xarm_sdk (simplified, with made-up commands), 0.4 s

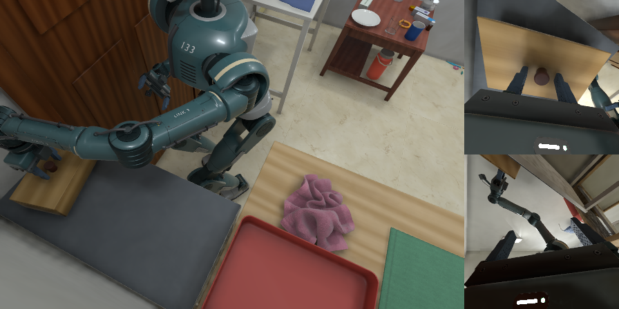R 226 -110 775, 43 86 27, -45 47 -76, 110. L 594 98 868, 1 0 -100, -65 -76 0, 54. Base. Camera 335 647 1567, -28 -42 -86, -87 49 5
right.set_servo_cartesian([226.3, -110.1, 775.1, -70.2, 35.9, -14.5])
right.set_gripper_position(850)
left.set_servo_cartesian([594.5, 98.0, 867.6, -179.9, -0.3, -40.6])
left.set_gripper_position(415)
base.move(0.0, 0.0, 0.0)

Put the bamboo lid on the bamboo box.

right.set_servo_cartesian([226.5, -110.3, 775.3, -70.1, 35.9, -14.5])
left.set_servo_cartesian([592.9, 98.8, 887.6, -179.9, -0.3, -40.6])
left.set_gripper_position(540)
base.move(0.1, 0.0, 0.0)
